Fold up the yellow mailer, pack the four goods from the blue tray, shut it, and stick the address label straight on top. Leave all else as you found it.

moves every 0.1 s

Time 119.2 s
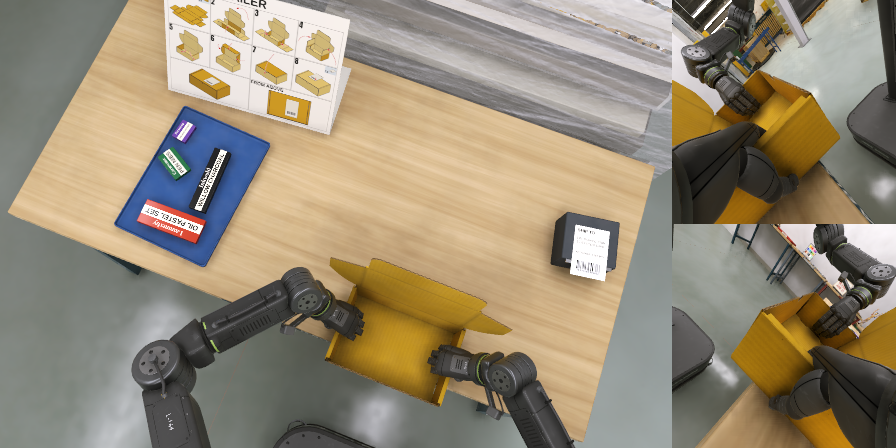C574 R560837268500600500403500526007t514530605i518548603m503551604r489552601l476552592e610791196 L504835290499600500410499544015t513472603i518444604m503444603r489442601l477438592e422787263

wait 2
Lt500495499
Lt500495499
hold
Lt500495498
Lt500494498
Ri499493497
Lt499505502i500501501m500501502r500504501l500505500
Rt501516495 Lt499506502
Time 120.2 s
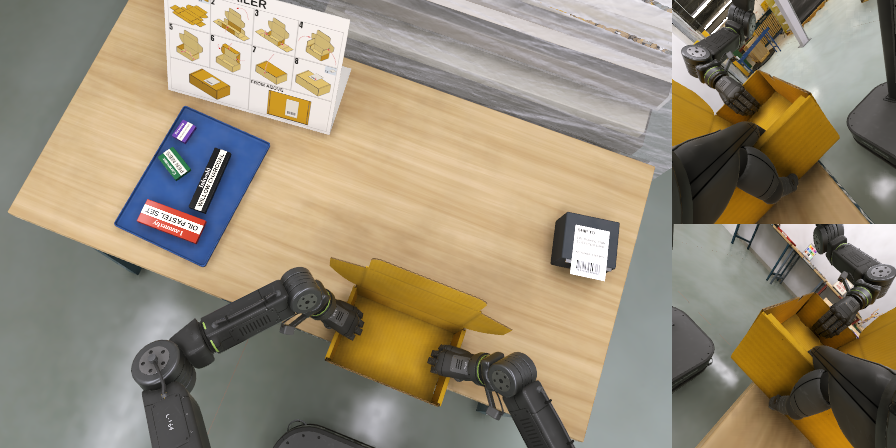C574 R560837268500600500403500526007t514530605i517548603m503551604r489552601l476552592e610791196 L504835290499600500410499544016t513473603i518445605m503445604r489444602l477441592e422787263

Li500502501m500502502l500505500
Li500504501m500504501r500505500l500505500
Li500504500m500505500r500506500l500505500
Li500506500m500506500r500506500l500505500
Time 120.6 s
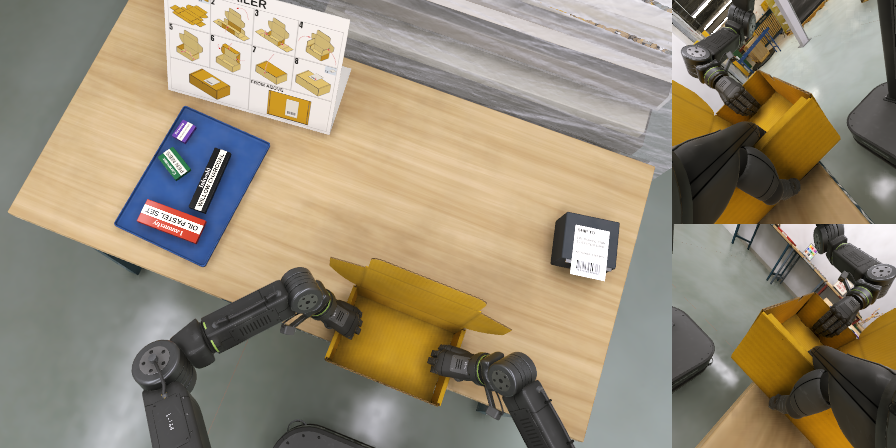C574 R560837268500600500403500526006t514530605i517548603m503551604r489552601l476552592e610791196 L504835290499600500410499544016t512477604i518448606m503449606r489450602l477447592e422787263

Li500502499m500506499r500506500l500505500
Lt501492498i500505498m500502498l500506500
Lt502480494i499511496m501504497r501504498
Lt504469486i499517493m501507496r501506497
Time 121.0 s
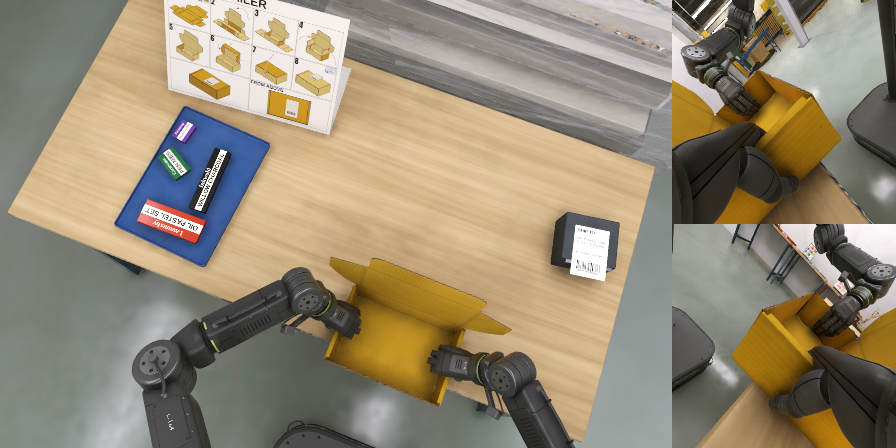C574 R560837268501600500403500526006t514531605i517548603m503551604r489552601l476552592e610791196 L504835290499600500410499544009t513473604i517451605m504451605r490453602l477453592e422787263

Lt504467483i499519491m501509495r501507497
Li500518491m500510496r500505498l500501500
Lt504470484i499518492l500502500
Rt500515494 Lm500508497r501505498
Lt504470483
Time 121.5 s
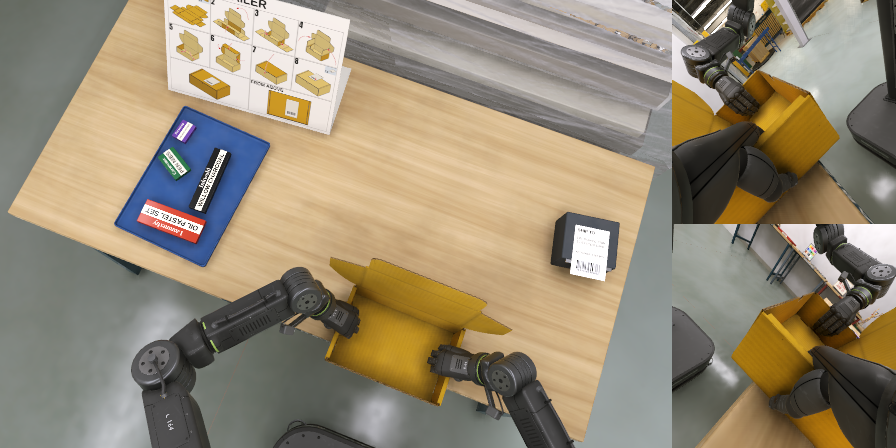C574 R560837268500600500403500526006t514531605i517548603m503551604r489552601l476552592e610791196 L504835290499600500410499544004t513470603i518454605m503454604r489455602l477455592e422787263

hold
Rt500515495
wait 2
L501503499t503472485i498516492m500506497r500504498
L501506499t502476489i498513494m500505498r500503499
L501509498t502479491i499512494m500504498
